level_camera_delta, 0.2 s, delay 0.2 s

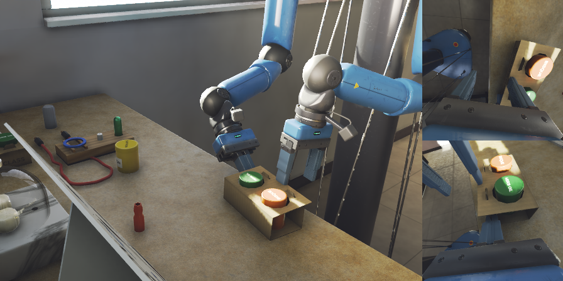R 104 479 813, 39 62 -68, -87 0 -50, 0. L 192 436 767, -14 99 -8, -85 -15 -50, 70. Base. Camera 499, 1 42 91, 100 -2 0

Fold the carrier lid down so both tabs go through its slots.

R500501500500500500499 L500509500 B500500500
